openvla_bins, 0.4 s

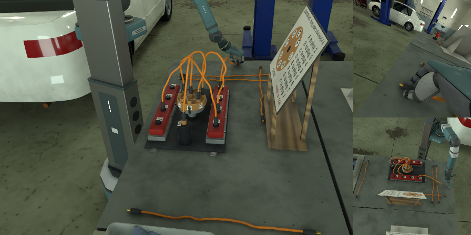R 367 -327 1901, 18 63 76, 94 11 -31, 6, tips 15 29 124, 16 59 126, 7 43 74. Base. Camera 1660, -7 -83 -55

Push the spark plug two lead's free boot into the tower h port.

128 128 128 128 128 128 0 130 152 117 132 105 115 128 128 126 128 128 128
